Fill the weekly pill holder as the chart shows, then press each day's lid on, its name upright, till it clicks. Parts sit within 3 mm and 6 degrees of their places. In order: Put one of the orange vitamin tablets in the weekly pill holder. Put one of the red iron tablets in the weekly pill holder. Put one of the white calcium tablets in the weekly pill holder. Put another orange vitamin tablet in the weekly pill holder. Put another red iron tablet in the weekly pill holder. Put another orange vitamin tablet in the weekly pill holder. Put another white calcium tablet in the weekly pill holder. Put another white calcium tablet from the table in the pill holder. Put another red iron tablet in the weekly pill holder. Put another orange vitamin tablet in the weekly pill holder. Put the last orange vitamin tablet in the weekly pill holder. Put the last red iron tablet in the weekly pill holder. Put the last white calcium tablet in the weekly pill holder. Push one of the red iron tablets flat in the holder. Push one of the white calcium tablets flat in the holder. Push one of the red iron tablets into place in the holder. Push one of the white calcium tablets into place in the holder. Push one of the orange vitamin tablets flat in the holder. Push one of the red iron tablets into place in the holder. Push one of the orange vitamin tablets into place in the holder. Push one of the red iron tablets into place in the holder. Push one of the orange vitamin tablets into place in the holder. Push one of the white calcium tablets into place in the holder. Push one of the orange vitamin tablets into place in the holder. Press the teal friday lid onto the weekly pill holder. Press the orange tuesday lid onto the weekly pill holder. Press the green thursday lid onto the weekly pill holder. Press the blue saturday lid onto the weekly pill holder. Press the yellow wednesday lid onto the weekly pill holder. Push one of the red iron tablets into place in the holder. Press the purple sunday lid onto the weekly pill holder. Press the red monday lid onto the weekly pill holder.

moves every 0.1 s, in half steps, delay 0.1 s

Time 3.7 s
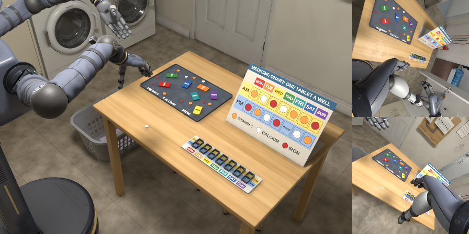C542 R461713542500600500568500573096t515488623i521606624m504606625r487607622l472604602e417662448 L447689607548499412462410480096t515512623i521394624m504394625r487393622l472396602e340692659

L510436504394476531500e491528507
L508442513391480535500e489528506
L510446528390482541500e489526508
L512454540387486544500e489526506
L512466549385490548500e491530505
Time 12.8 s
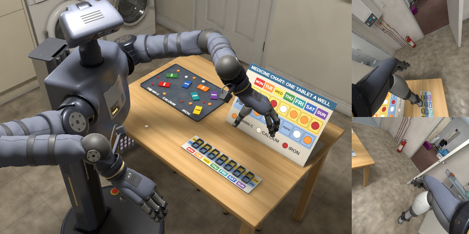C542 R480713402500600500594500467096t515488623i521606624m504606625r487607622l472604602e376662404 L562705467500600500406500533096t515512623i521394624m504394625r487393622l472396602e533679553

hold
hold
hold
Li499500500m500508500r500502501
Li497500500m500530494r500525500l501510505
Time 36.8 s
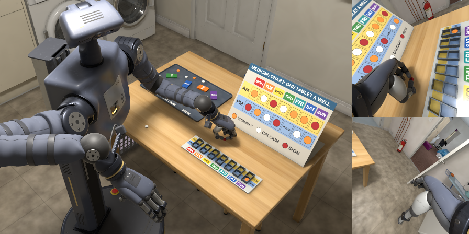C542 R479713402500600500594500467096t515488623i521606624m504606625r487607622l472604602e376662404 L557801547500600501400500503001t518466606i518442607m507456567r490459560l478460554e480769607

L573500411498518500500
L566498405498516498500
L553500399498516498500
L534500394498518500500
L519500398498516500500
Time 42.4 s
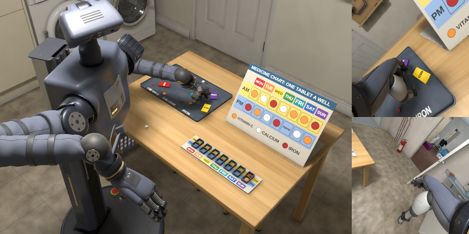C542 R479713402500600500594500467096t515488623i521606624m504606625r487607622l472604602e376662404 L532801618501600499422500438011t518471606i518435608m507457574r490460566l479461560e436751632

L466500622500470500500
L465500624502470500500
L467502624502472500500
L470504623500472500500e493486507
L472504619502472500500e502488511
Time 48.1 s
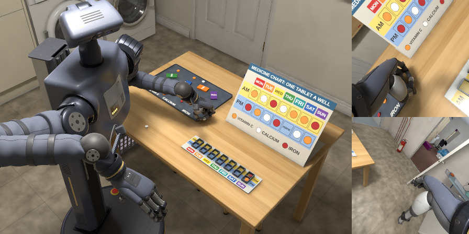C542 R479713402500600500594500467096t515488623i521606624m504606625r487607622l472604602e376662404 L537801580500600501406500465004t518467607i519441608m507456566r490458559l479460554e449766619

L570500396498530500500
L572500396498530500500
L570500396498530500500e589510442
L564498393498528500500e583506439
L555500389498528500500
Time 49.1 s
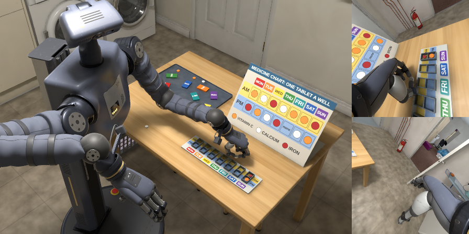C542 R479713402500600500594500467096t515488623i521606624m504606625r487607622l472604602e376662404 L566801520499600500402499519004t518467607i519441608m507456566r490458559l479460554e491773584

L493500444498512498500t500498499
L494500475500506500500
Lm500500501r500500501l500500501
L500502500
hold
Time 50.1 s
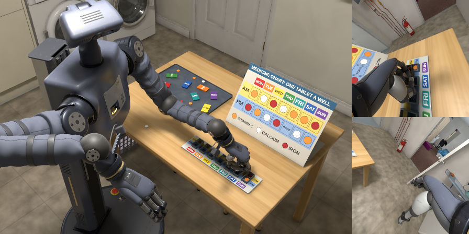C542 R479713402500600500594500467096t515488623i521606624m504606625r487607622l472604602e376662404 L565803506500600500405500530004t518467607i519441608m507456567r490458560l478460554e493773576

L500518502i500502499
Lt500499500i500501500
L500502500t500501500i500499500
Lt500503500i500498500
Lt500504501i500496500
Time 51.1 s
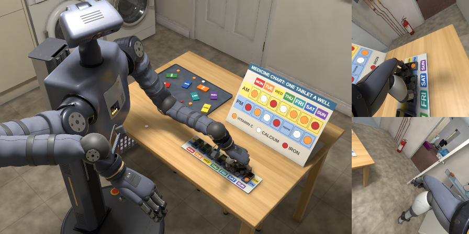C542 R479713402500600500594500467096t515488623i521606624m504606625r487607622l472604602e376662404 L565806506500600500405500530012t518472607i518434608m507457571r490459563l478460556e492773576

Lt499500500r500500502
Lr500500502l500500502
hold
Lr500501501
L500492500m499500501
L500484502
L498476514500498500500
L495476532500494500500
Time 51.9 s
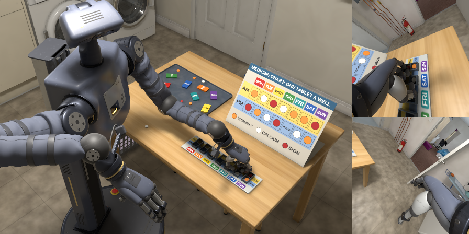C542 R479713402500600500594500467096t515488623i521606624m504606625r487607622l472604602e376662404 L565804507500600500404500530012t517472607i518434608m506457574r490460566l478461560e493773576

L488484561500488500500
L483494588500484500500e471502568
L476500608500480500500
L473500615500480500500
L469500616500478502500
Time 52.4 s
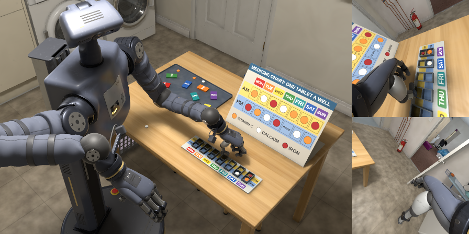C542 R479713402500600500594500467096t515488623i521606624m504606625r487607622l472604602e376662404 L560801528500600500401501516012t517472607i518434608m506457574r490460566l479461560e487773590

L467500616500478502500
L465500616500478500500
L463500616500478500500
L459502615502478500500
L457502613502480500500
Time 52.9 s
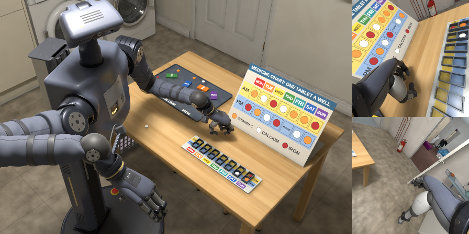C542 R479713402500600500594500467096t515488623i521606624m504606625r487607622l472604602e376662404 L551801560500600499400500496012t517472607i518434608m506457574r490460566l479461560e470770611

L456500610502480500500
L454500610500478500500
L450500609500478500500e419452550
L448500609502478500500
L446502609502478500500
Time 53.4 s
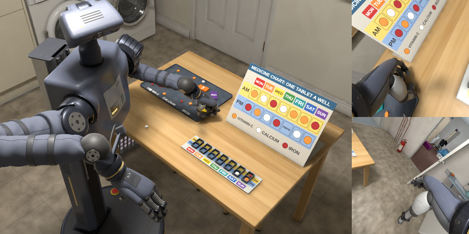C542 R479713402500600500594500467096t515488623i521606624m504606625r487607622l472604602e376662404 L538801590501600499403500476012t517472607i518434608m506457574r490460566l479461560e448759627

L444506606500478502500
L443506602500478502500
L444506594502480500500
L456504572502486500500
L472504546502490500500
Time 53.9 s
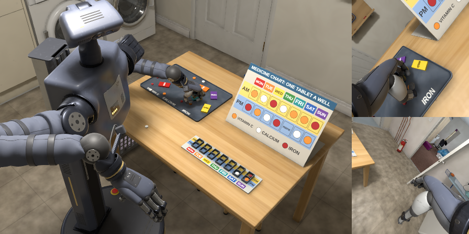C542 R479713402500600500594500467096t515488623i521606624m504606625r487607622l472604602e376662404 L523802617500600500409500458012t517472607i518434608m506457574r490460566l479461560e425747630

L486504522
hold
L500500500
hold
hold
L500518498500508500500e501492506
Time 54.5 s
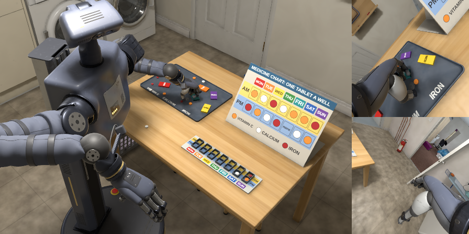C542 R479713402500600500594500467096t515488623i521606624m504606625r487607622l472604602e376662404 L520802621500600500411500455012t517472607i518434608m506457574r490460566l479461560e420745630

L500536498500514500500
L498538500500510500500
L500528500
L500518500
L500510500
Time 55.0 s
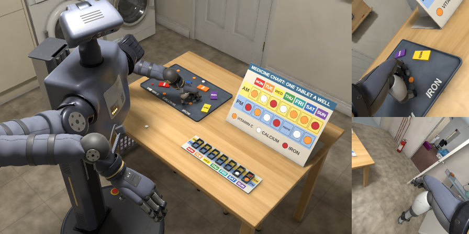C542 R479713402500600500594500467096t515488623i521606624m504606625r487607622l472604602e376662404 L520810621500600500408500461012t517472607i518434608m506457574r490460566l479461560e420745630

L500504500
hold
Lt500496500i500504500
Lt500495500i500505500
hold
Li500505500
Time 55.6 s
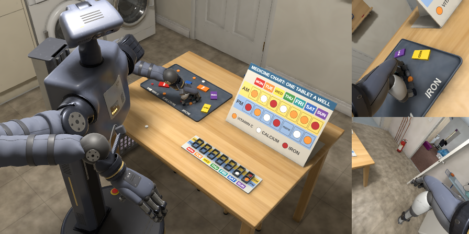C542 R479713402500600500594500467096t515488623i521606624m504606625r487607622l472604602e376662404 L520810621500600500408500461007t517469607i518438608m506457574r490460566l479461560e420746629

Lt500501500i500501500
Lt500501499i500502499m500500499r500500499l500500499
Lt500500498m501500497r500500497l501500497
Lt501497499i501503499
Lt501497499m500500497r500500497
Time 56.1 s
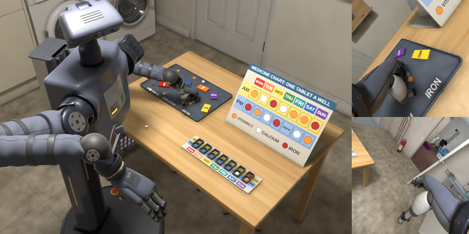C542 R479713402500600500594500467096t515488623i521606624m504606625r487607622l472604602e376662404 L520811621500600500408500461006t517469606i518439607m506457572r490460564l479461558e420746629

Lm500500497r500500497l500500498
Li500503499m500500497l500500498
Lm500500497r500499498l500499498
L500500500t500498499r500499498l500499498
L500496500m500499498
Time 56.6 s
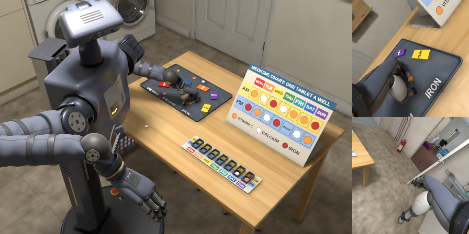C542 R479713402500600500594500467096t515488623i521606624m504606625r487607622l472604602e376662404 L520810621500600500408500461004t518467606i518440607m507457568r490460560l479460555e420746629

L500490500
L500484498
L506478487500504500500
L513470472500506500500
L525466445500510500500
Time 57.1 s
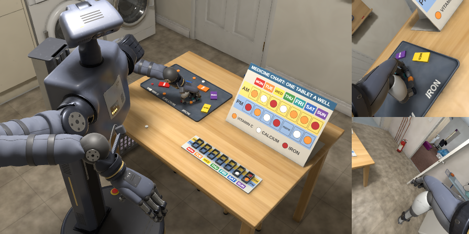C542 R479713402500600500594500467096t515488623i521606624m504606625r487607622l472604602e376662404 L521806619500600500407500463005t518467606i518440608m507456566r490459559l479460554e420745630

L538468419500514500500e555520511
L544480402500518500500
L548492394500520500500
L550498391498520500500
L552498391498520500500
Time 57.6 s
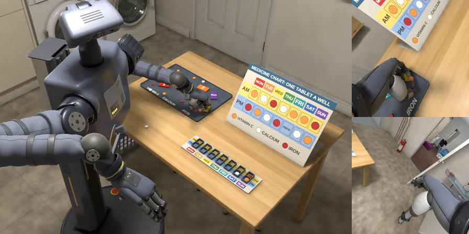C542 R479713402500600500594500467096t515488623i521606624m504606625r487607622l472604602e376662404 L532801595500600500403500477005t518467606i518440608m507456566r490459559l479460554e435752631

L552498393500520500500
L554500393500520500500
L558500396500520500500
L562500397498518500500
L563498399498518500500
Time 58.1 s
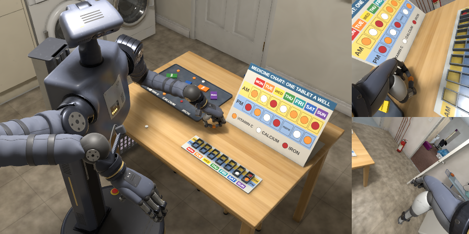C542 R479713402500600500594500467096t515488623i521606624m504606625r487607622l472604602e376662404 L547801566500600501400500495005t518467606i518440608m507456566r490459559l479460554e460765620

L565498399498520500500
L565498399500520500500
L563500399500520500500
L558500396498520500500
L546500392498520500500
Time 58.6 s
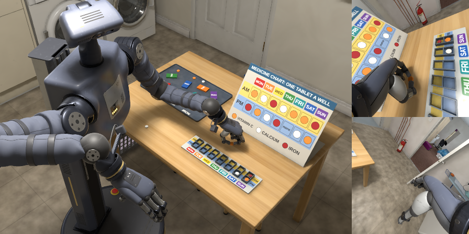C542 R479713402500600500594500467096t515488623i521606624m504606625r487607622l472604602e376662404 L564801539500600501401499513005t518467606i518440608m507456566r490459559l479460554e483771600

L530498389498520498500
L515498395498518498500
L503500419498512500500e527496450
L497500447500508500500
L496500475
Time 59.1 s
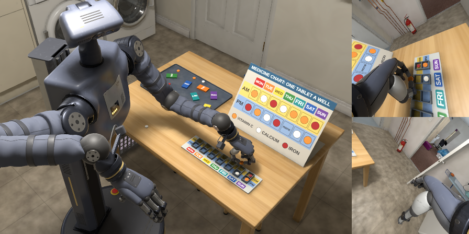C542 R479713402500600500594500467096t515488623i521606624m504606625r487607622l472604602e376662404 L570801513500600500404500528005t518467606i518440608m507456566r490459559l479460554e496771581

L499500494
L500502502498500500500
hold
hold
Lt499499500i501504498r500499499
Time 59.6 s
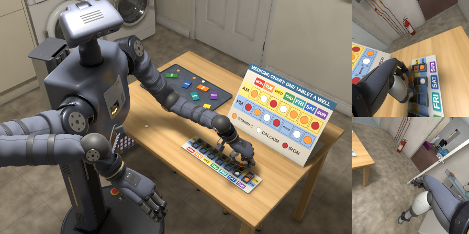C542 R479713402500600500594500467096t515488623i521606624m504606625r487607622l472604602e376662404 L569801511500600500404500530005t518467606i518440608m507456566r490459559l479460554e496771579

hold
hold
L501512504
L501524506
L501524504
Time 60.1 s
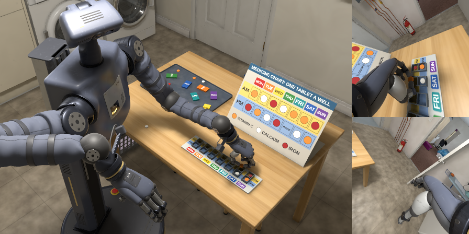C542 R479713402500600500594500467096t515488623i521606624m504606625r487607622l472604602e376662404 L570803511500600500404500530005t517468607i518440607m507456566r490458559l479460554e496771579

L502516500i500503499
L500510500t500499500i500501500
Lt500501500i500499500
Lt500502500i500498500
Lt500504500i499494500m500500502r500500502l500500502
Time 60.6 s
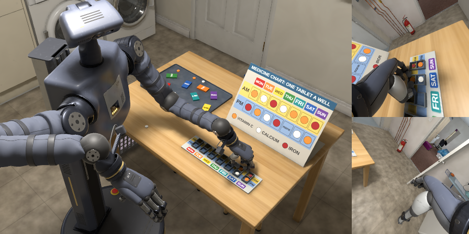C542 R479713402500600500594500467096t515488623i521606624m504606625r487607622l472604602e376662404 L570806511500600500404500529005t517468607i518440608m507456566r490458559l479460554e495771580

Lm500501505r500502503l500500503
Lm500500506r500502504l500500503
Lm500500505r500502503l500500502
Lr500500502l500500502
Lm500500502r500500502
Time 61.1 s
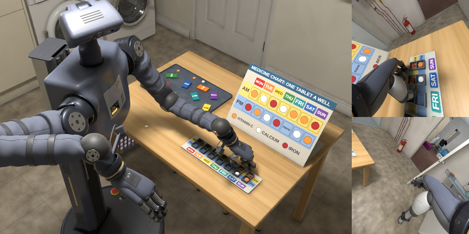C542 R479713402500600500594500467096t515488623i521606624m504606625r487607622l472604602e376662404 L570806511500600500404500529012t517472607i517434608m507456573r490461563l478460557e495771580

hold
Lr500500502l500500501
Lr500499502l501501502
L500498500t500499499
L500492500t500497499i500503499m500500499r500499500l501501500
L500484502t500498500i500502500m499500500r499500500
L494476513500494500500t500498499i500502499r500500499l500500499
L485474530500488500500t500498499i500502499m500500497r500500497l500500498
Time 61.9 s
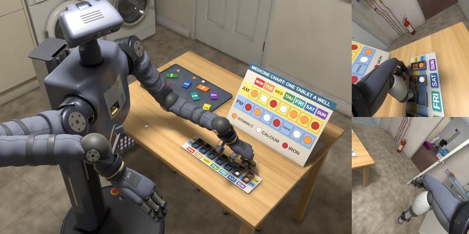C542 R479713402500600500594500467096t515488623i521606624m504606625r487607622l472604602e376662404 L570804512500600500404500529009t517470606i518436607m506456574r490460566l479461559e495771580

L468484558500476500500t500501500i500501500m500500501r500500501l500500501
L454496582500466500500t500499500i500502500m500500499r500500499l500500499
L447500601500458500500t500501501i500499501m500500502r500500502l500500501
L441500610502454502500
L439500612502452502500
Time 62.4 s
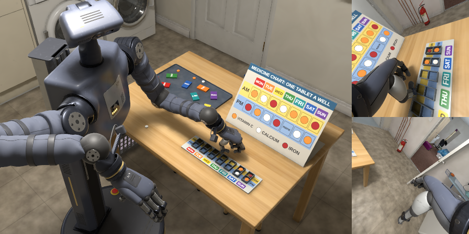C542 R479713402500600500594500467096t515488623i521606624m504606625r487607622l472604602e376662404 L559801532500600499400500501007t517469606i518437607m506456573r490460565l479461559e485774589

L441500612500452500500e428502553
L441502614500452500500e428498553
L439502614502452500500e425494547
L439502612502452502500
L441500612502452502500
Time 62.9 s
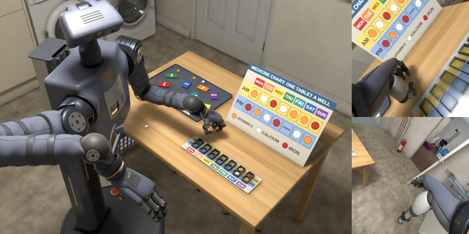C542 R479713402500600500594500467096t515488623i521606624m504606625r487607622l472604602e376662404 L543801562501600499409500457008t517469606i518436608m506456574r490460566l479461559e464775604

L441502614502452500500
L439502614502452500500
L439502614500452500500e425478522
L441502612500452500500e428476517
L441502612502452502500e432478509
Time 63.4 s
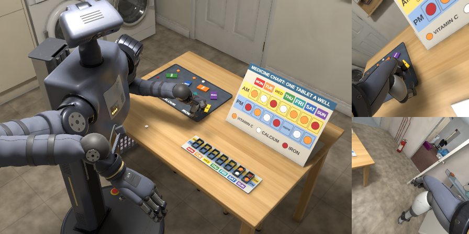C542 R479713402500600500594500467096t515488623i521606624m504606625r487607622l472604602e376662404 L527801592501600499437500423008t517469606i518436608m506456574r490460566l479461559e443770611

L439504612502452502500e435480501
L439506610502452500500e442482497
L445506602502456500500
L458506580500466502500
L473506550500478502500
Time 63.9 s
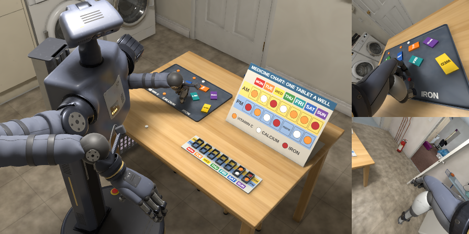C542 R479713402500600500594500467096t515488623i521606624m504606625r487607622l472604602e376662404 L511802621500600500474500403008t517469606i518436608m506456574r490460566l479461559e426765612

L488504524502490500500
hold
hold
hold
hold
L500518500
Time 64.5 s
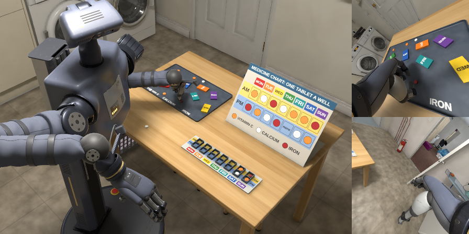C542 R479713402500600500594500467096t515488623i521606624m504606625r487607622l472604602e376662404 L509802625500600500480500402008t517469606i518436608m506456574r490460566l479461559e424764611

L498534498
L498536498
L500528500e498500498
L500518500e500498502
L500510500
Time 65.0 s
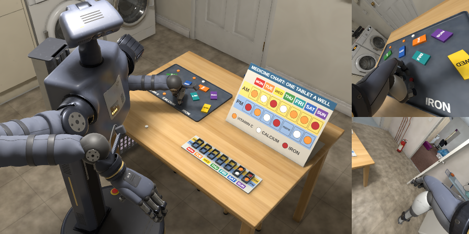C542 R479713402500600500594500467096t515488623i521606624m504606625r487607622l472604602e376662404 L509810625500600500480500402008t517469606i518436608m506456574r490460566l479461559e423765609

hold
L500502500
Lt500496500i500504500
Lt500495500i500505500
hold
Li500505500
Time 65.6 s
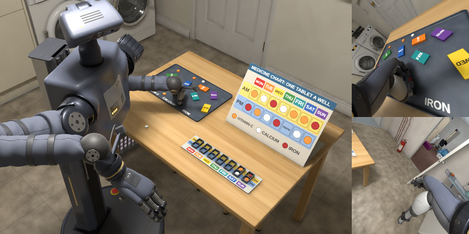C542 R479713402500600500594500467096t515488623i521606624m504606625r487607622l472604602e376662404 L509810625500600500480500402004t517467606i518439608m506456574r490460566l479461559e423765609

Lt500502500i500501500
Lt500500498i500502498m500500498r500500498l500500499
Lm500500497r500500497l501500497
Lt501497498i501503499m500500497
Lt501498500m500500497r500500497
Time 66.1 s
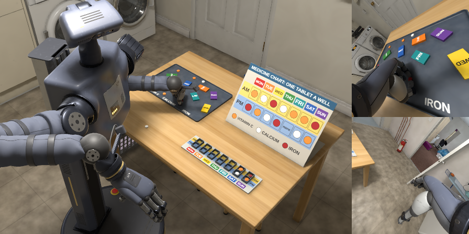C542 R479713402500600500594500467096t515488623i521606624m504606625r487607622l472604602e376662404 L509811625500600500480500402003t517466606i518441607m506456572r490460564l479461558e423765609

Li500502500m500500497r500500497l500499498
Lr500499498
hold
hold
hold
